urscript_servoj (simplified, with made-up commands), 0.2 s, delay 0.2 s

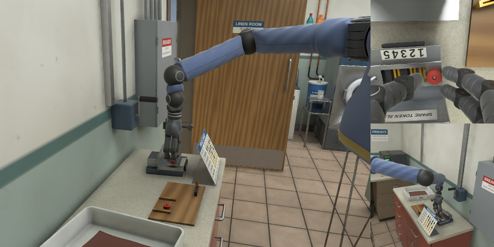R joints 84 63 -104 99 -71 -6 50, 698 -509 98, 1 0 -100, 27 96 0, 26, tips 0 -25 177, 15 23 178, -15 24 178. Torso joints 912. Camera 676 745 650, -2 -95 -30, -100 1 3
servoj([1.4713, 1.1071, -1.8160, 1.7266, -1.2392, -0.1070, 0.8773])
rq_move(211)
set_thumb([0.000, -0.025, 0.177])
set_index([0.015, 0.023, 0.178])
set_middle([-0.015, 0.024, 0.178])
set_torso([0.912])

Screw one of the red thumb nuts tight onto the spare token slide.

servoj([1.5177, 1.0980, -1.8810, 1.7236, -1.2124, -0.0863, 0.0934])
